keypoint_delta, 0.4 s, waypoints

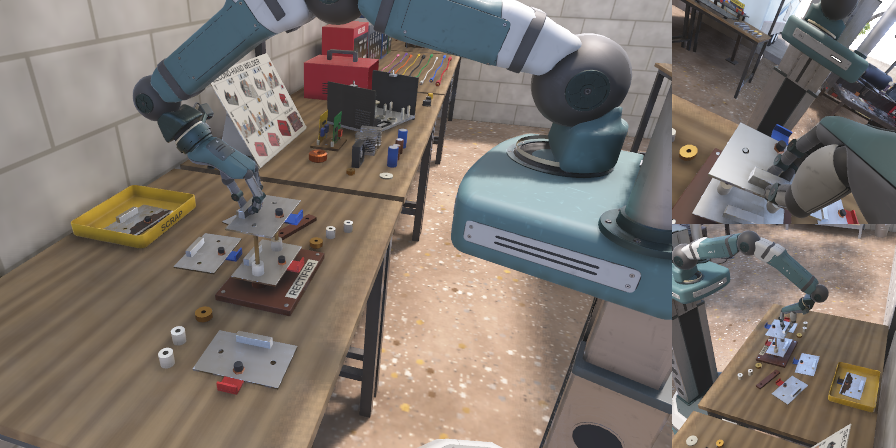R -154 392 768, 17 97 15, 87 -8 -49, 7, tips 15 34 124, 24 54 126, 7 59 124. Base. Camera 552, 1 49 87, 100 -2 0

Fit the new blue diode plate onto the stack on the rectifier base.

R499509502506500497493501504t503519493i497487494m500495498 B500500500
